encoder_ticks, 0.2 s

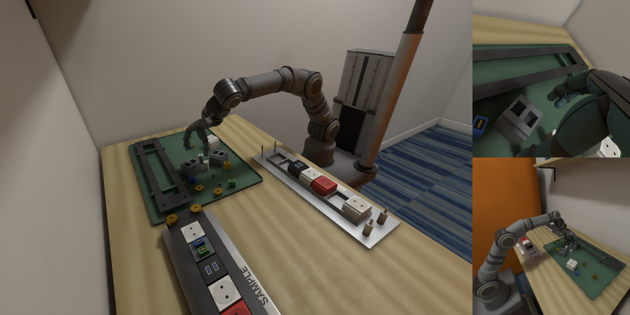R joints -6 30 -1 61 -32 69 77, 613 -32 93, 14 7 -99, 46 -89 0, 63, tips 13 1 104, 18 77 105, 4 77 105. Torso joints 356. Base. Camera 790 554 453, -40 -73 -55, -87 50 -3
1981,2384,2034,2745,1681,2836,2925,63,13,1,104,18,77,105,4,77,105,356,0,0,2048

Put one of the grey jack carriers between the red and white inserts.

1989,2449,2020,2658,1681,2863,2946,64,13,1,104,18,78,105,4,77,105,356,0,0,2048
